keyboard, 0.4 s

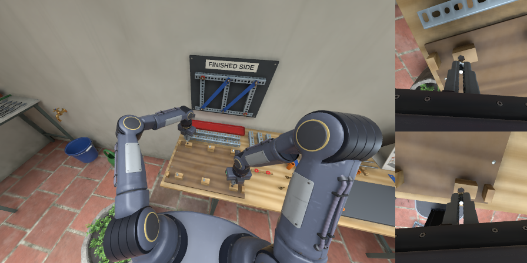R 194 695 284, 0 100 1, 100 0 4, 6. L -69 694 582, -1 100 0, 84 0 -54, 6. Base. Camera 1592, 0 73 68, 100 0 0

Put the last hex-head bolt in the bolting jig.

R> f16 k1 e1 x6 L> f16 q1 x6
